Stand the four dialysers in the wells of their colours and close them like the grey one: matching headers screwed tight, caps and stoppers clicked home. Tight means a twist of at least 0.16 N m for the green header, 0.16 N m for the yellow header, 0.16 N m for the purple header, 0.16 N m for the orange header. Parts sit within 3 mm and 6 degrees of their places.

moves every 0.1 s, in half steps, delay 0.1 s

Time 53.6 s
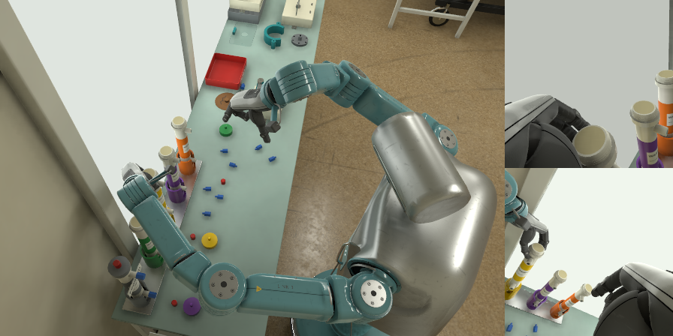C557 R497687403500600500415500553072t515488623i516605624m506544574e561679434 L431738396524591533577503436030t516477623i522430624m503434625e485704310

L500548500e498522494
L501546497e497522495
L502534499t501469490i498520495m501514495e499516496
L500522500e501512497
L500510500e498506501
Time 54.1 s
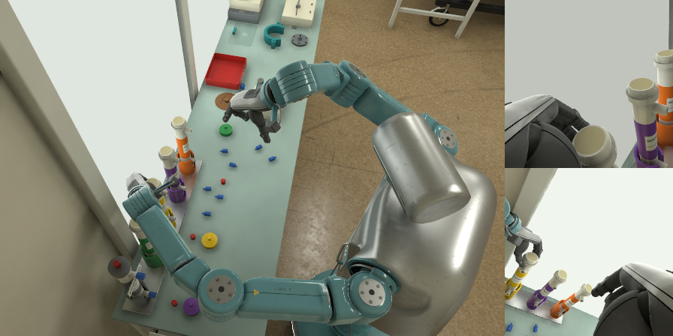C557 R497687403500600500415500553072t515488623i516605624m506544574e561679434 L431749396524591533577503436030t515477623i521430625m503434625e485709309

hold
hold
hold
R504516517502494499500t500505501i500495501e509506528 L500502500t501484497i500510498m501507498
R508536538503486498500t500511501i500489501e524506561 Lt501500500i500501500m500501500
R513558563506474498500t500512501i500489501e538510590 L501502502500502500500t500501500i500499500m500499500
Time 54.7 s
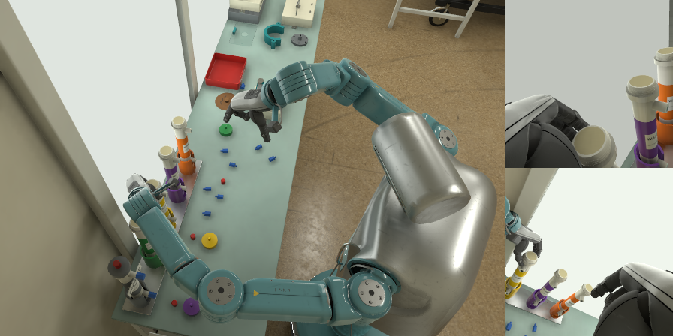C557 R498691407501600502413500549064t515493624i516599625m506544574e563680440 L431749396524591533577503436032t515479624i521429625m504434625e485709309

R516574578509464496500t500511499i499488495e552520604 Lt500501500i500498500m500498500
R519586586513456494500t500510494i499487488e552546604 L500502500500500500500t499501500i500498500m500497500
R520588588513448494500t500512487i501486483e551566598 Lt499502500i500498500m500497500
R521590589517442496500t500512484i501489487 Lt500508500i500492500m500489500
R521590589518438498500t501510488i501497494 Lt500511500i500488500m500485500
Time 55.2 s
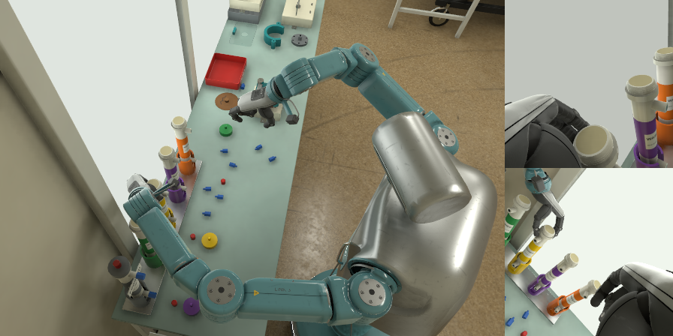C557 R502711428501599513401500513035t516511616i516579611m506544574e574689462 L431750396524591533577503436038t515481624i521426625m503430625e485709309

R522588588520434501500i500497499 Lt500508500i500491500
R524588590519432504500i500497500 L500494500
R523590593518432505500t500501499i500499500 L499474498m501498500
R523590593517434508500t500506498i501495498m500500499 L497450495
R525590592517434511500t500502500i500499500m500499500 L494430492498498501500
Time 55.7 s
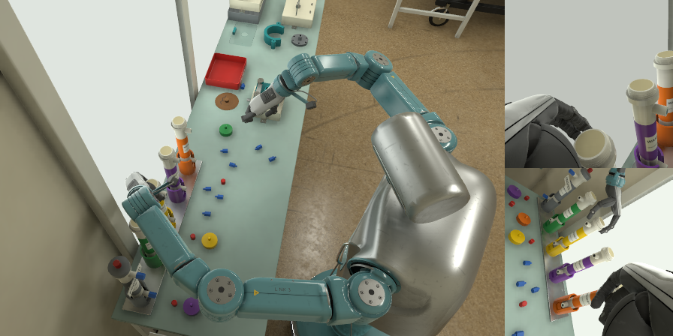C557 R508737455483595527415500448024t516519606i516574607m506544574e599714482 L431744395524591533577503436059t514490624i521416625m504416625e485707309

R525588592515436512500t500503499i501496499m500500499e572548517 L497424488495498503500t501501500i500499500m500499500e505456504
R524590594513442513500t500499501i500501501m500500501 L507438471493498504500e506458477
R524590594512446514500t500499500 L519456449493498504500e508468444
R521586589511452512500 L538472420492498506500
R519578583509462511500 L552476398490496507500
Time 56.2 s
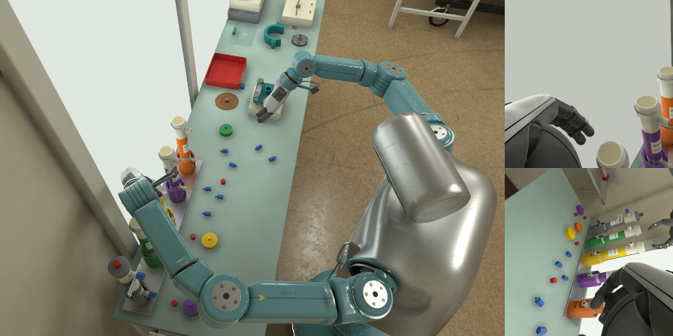C557 R513759478461589522449499414022t516521606i517573608m506544575e611724485 L433730387520594529578503437061t515491624i521415625m504415625e486699304

R515566567504474507500 L561488385488496508500
R510548548502486503500 L562500384487496509500
R505524526 L560528391484494508500
R502506506503498501500 L555558401481494508500
R500500500 L545588422483494507500e541532432
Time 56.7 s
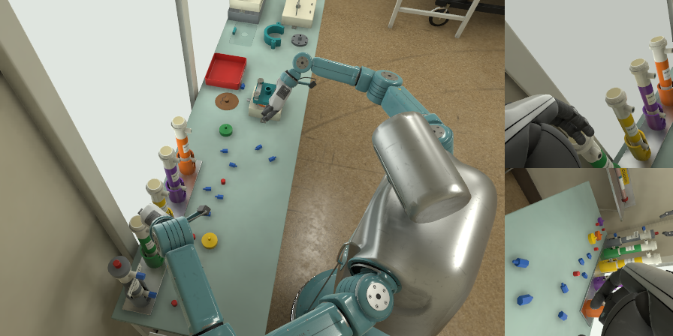C557 R516772491453587517464499407023t516521606i517573608m506544575e610731483 L450734354509598516581502442061t515491624i521415625m504415625e498701268

L533610442484496508500e529532450
L522624461484496508500e521532470
L517630475486496507500
L511628483489496505500
L508622490491496504500
